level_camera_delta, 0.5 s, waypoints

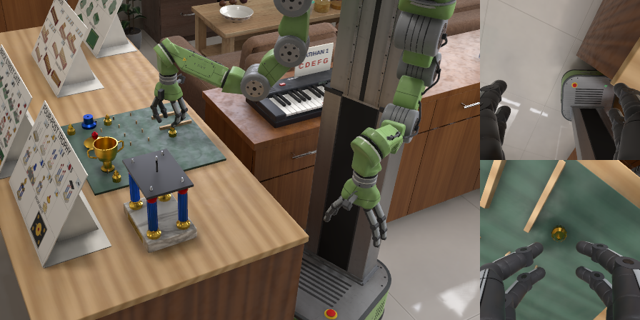R -201 1108 1798, 0 100 0, 88 0 -48, 40, tips 18 -28 146, 18 28 147, -18 28 146, -18 -28 147. L 346 1048 1196, 0 100 0, -78 0 63, 126, tips 18 74 147, 18 -74 147, -18 -74 147, -18 74 147. Base. Camera 1956, 2 58 82, 100 -4 0

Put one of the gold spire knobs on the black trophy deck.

R500518501500500500499t500501500i500499500m500499500r500501500 L500500500500500500500
